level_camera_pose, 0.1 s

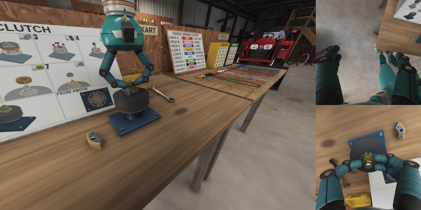R -74 98 275, 1 100 1, -91 1 -41, 24, tips 0 -22 129, 12 20 130, -12 20 131. L -490 -215 -111, 0 100 1, 70 0 72, 126, tips 0 75 145, 12 -74 147, -12 -74 147. Base. Head -46 30. Camera 211, 0 50 87, 100 0 0
R481524319501600501409501459024t500500500i500500500m500500500 L378446222500600501570500572126t500500500i500500500m500500500 B500500500 E500500

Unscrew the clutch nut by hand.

R481525319501600500400501506024
